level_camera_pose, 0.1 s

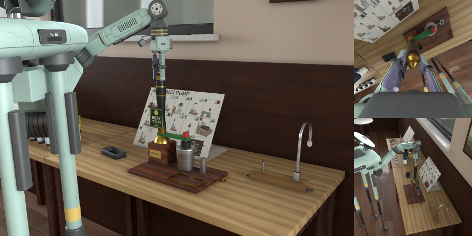R -66 153 1401, 1 100 0, 37 -1 -93, 30. Base. Camera 522, 0 23 97, 100 2 0
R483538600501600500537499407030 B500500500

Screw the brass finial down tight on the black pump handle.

R483538600500600500533500406021
